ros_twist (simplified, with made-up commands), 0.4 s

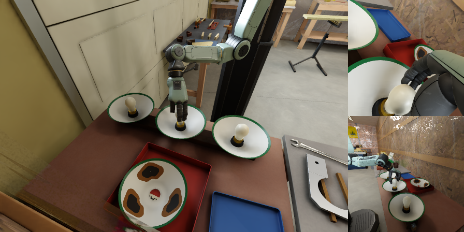R 483 -265 957, 0 -1 -100, 93 37 0, 62, tips 20 15 148, 31 97 150, 9 96 150, -13 48 80. Base. Camera 1023 -114 1460, -69 -23 -69, -32 95 -1

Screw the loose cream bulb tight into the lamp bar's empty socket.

twist: {linear: {x: 0.000, y: 0.000, z: -0.001}, angular: {x: 0.00, y: 0.00, z: 1.71}}
gripper: {position: 0.062}
thumb: {thumb_x: 0.000, thumb_y: 0.003, thumb_z: 0.000}
index: {index_x: 0.000, index_y: -0.003, index_z: 0.000}
middle: {middle_x: 0.000, middle_y: -0.003, middle_z: 0.000}
ring: {ring_x: 0.000, ring_y: 0.000, ring_z: 0.000}
cmd_vel: {linear: {x: 0.000, y: 0.000}, angular: {z: 0.000}}
